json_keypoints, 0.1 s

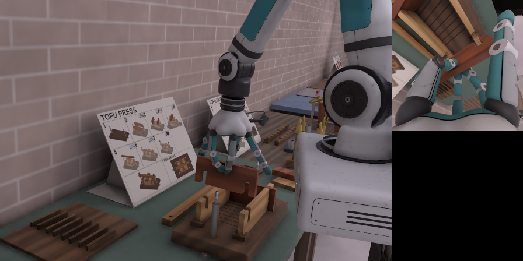R 322 -183 206, 0 0 -100, 30 95 0, 9, tips 0 -13 146, 99 -32 140, 6 10 146, -6 11 146, -89 -29 145. Base. Camera 216 804 563, 18 -95 -26, -98 -21 7
{"arm": {"points": [321.7, -183.6, 325.6, 317.8, -197.1, 205.6, 326.6, -169.5, 205.7], "thumb": [0.0, -12.8, 145.9], "index": [99.4, -31.9, 140.5], "middle": [6.5, 10.4, 145.6], "ring": [-6.5, 10.5, 145.8], "little": [-89.0, -29.0, 145.0]}, "base": [0.0, 0.0, 0.000]}

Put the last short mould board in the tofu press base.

{"arm": {"points": [315.5, -185.9, 300.3, 310.8, -201.6, 180.3, 319.9, -170.1, 180.3], "thumb": [0.0, 16.0, 124.1], "index": [99.8, -32.0, 140.4], "middle": [-3.5, -13.5, 128.5], "ring": [4.2, -13.3, 127.8], "little": [-89.5, -28.8, 145.2]}, "base": [-0.1, -0.2, 0.000]}
